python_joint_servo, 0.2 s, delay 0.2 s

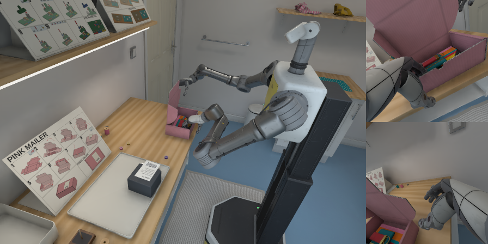R joints 21 51 -4 82 98 -59 12, 667 -409 141, -1 81 -59, 100 1 0, 56, tips 13 15 134, 25 87 136, 6 87 135, -11 87 131. L joints 44 9 -82 102 -1 -92 99, 497 -145 32, 10 -13 -99, -99 -1 -10, 56, tips 13 -14 134, 25 -87 136, 6 -86 135, -11 -88 131. Torso joints 819. Base. Camera 293 1006 851, 19 -81 -55, -96 -27 7
right.servo_j([0.361, 0.897, -0.067, 1.435, 1.717, -1.033, 0.213])
right.gripper.move(0.056)
right.move_thumb(0.013, 0.015, 0.134)
right.move_index(0.025, 0.087, 0.136)
right.move_middle(0.006, 0.087, 0.135)
right.move_ring(-0.011, 0.087, 0.131)
left.servo_j([0.760, 0.150, -1.434, 1.778, -0.015, -1.614, 1.723])
left.gripper.move(0.056)
left.move_thumb(0.013, -0.014, 0.134)
left.move_index(0.025, -0.087, 0.136)
left.move_middle(0.006, -0.086, 0.135)
left.move_ring(-0.011, -0.088, 0.131)
torso.move(0.819)
base.move(0.000, 0.000, 0.000)

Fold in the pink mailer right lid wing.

right.servo_j([0.451, 0.779, -0.034, 1.257, 1.822, -1.065, 0.154])
right.move_thumb(0.012, 0.015, 0.134)
right.move_ring(-0.011, 0.088, 0.131)
left.servo_j([0.752, 0.150, -1.429, 1.767, 0.007, -1.594, 1.722])
left.gripper.move(0.057)
left.move_middle(0.006, -0.089, 0.139)
